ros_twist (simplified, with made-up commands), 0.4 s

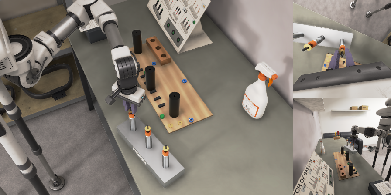R 549 -205 178, 0 1 -100, -57 82 1, 19. Base. Camera 318 -953 1209, 23 58 -78, 91 -42 -4

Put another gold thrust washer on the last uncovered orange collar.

twist: {linear: {x: 0.000, y: 0.000, z: 0.000}, angular: {x: 0.00, y: 0.00, z: 0.00}}
gripper: {position: 0.031}
cmd_vel: {linear: {x: 0.000, y: 0.000}, angular: {z: 0.000}}
